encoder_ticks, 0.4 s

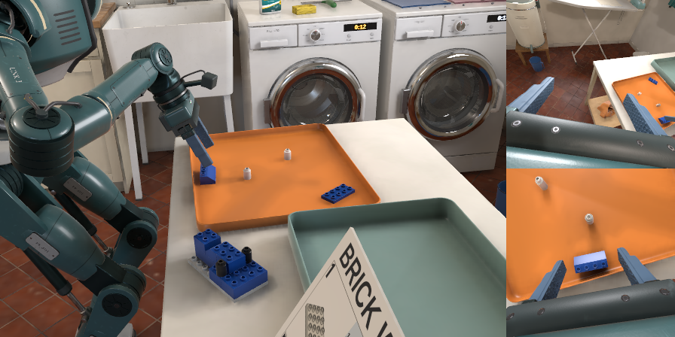R joints 50 57 -64 132 -134 89 67, 408 -206 69, 41 0 -91, 2 -100 1, 82. L joints 5 97 25 131 -93 54 30, 442 282 379, 82 -29 -50, -35 -93 -4, 110. Torso joints 342. Base. Camera 494 -1158 510, 1 89 -46, 100 -3 -5
2618,2692,1324,3552,527,3058,2807,82,2109,3149,2334,3543,987,2664,2390,110,342,0,0,2048

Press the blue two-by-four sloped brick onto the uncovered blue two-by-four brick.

2599,2677,1305,3539,494,3038,2799,82,2109,3149,2334,3543,987,2663,2390,110,342,0,0,2048
